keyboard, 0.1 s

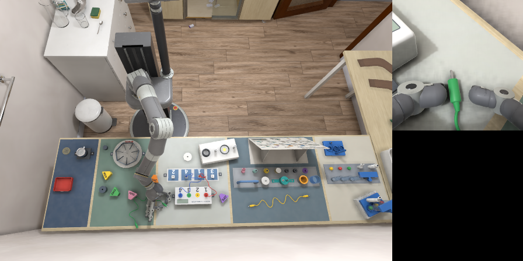R -164 1488 -5, 45 63 -63, -72 -17 -67, 24, tips 0 -24 158, 30 125 157, 0 23 160, -30 123 159. Base. Camera 2279, 3 94 33, 100 -3 0

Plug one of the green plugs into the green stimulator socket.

> x9 thumb 0 3 0 middle 0 -3 0
